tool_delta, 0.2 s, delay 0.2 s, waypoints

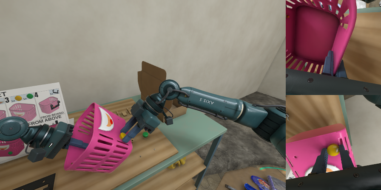R -59 309 282, -67 70 -23, 32 0 -95, 28. L -215 378 283, 67 70 24, -65 71 -26, 3. Base. Camera 504, 0 48 88, 100 0 0

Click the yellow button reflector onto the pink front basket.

R500502512500500500472 L504485501508501499497 B500500500
